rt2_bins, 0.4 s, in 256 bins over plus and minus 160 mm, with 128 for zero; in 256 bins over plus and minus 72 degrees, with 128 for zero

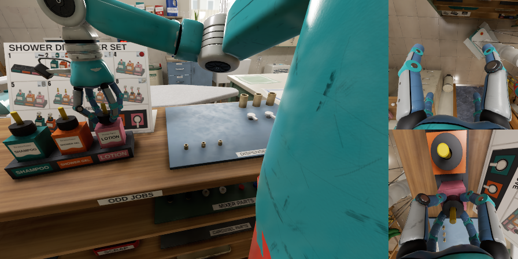R 493 -253 115, 0 -1 -100, -2 -100 1, 39, tips 0 -26 123, 26 0 123, 0 27 123, -27 0 123. L 436 285 323, 0 0 -100, 0 -100 0, 126, tips 0 73 123, 73 0 123, 0 -73 123, -73 0 123. Base. Head -58 31. Camera 124 -76 280, 45 -73 -52, -85 -53 0

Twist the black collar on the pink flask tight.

0 128 127 128 128 128 209 163 128 127 128 129 128 128 128 129 128 128 128 128 128 128 128 128 128 128 0 128 128 128 128 128 128 128 128 128 128 128 128 128 128 128 128 128
